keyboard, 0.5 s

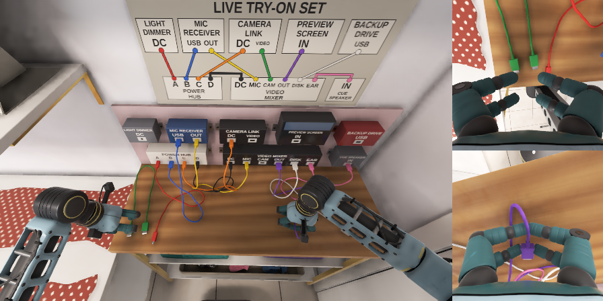R 225 653 246, 0 100 2, -98 0 22, 0, tips 19 -4 108, 19 6 109, -19 15 108, -19 -15 108. L -301 589 218, 16 97 17, 99 -16 -3, 24, tips 19 21 110, 19 -20 109, -19 -20 109, -19 20 109. Base. Head 0 49. Camera 671, 0 75 66, 100 0 0

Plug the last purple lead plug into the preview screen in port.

R> d3 r84 w18 i1 q4 L> x1
